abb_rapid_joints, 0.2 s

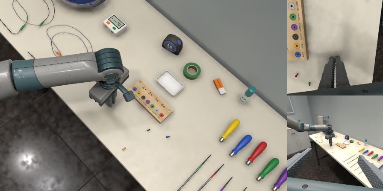R joints 47 23 -26 94 -71 83 -37, 596 -18 401, -18 95 -27, 97 13 -21, 128. L joints -9 57 12 81 57 -87 129, 381 717 12, -2 1 -100, -60 -80 0, 5. Torso joints 828. Camera 440 331 934, 5 41 -91, 100 2 7
T_ROB_R: MoveAbsJ [47.4,23.2,-25.7,93.9,-71.2,83.2,-36.9], vmax, fine, tool0;
T_ROB_R: g_MoveTo 128.0;
T_ROB_L: MoveAbsJ [-9.1,57.1,12.0,80.8,56.6,-86.8,128.7], vmax, fine, tool0;
T_ROB_L: g_MoveTo 5.3;
Set_torso [827.7];

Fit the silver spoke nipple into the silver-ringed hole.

T_ROB_L: MoveAbsJ [-9.1,57.0,12.3,81.2,56.2,-86.9,130.1], vmax, fine, tool0;
T_ROB_L: g_MoveTo 6.6;
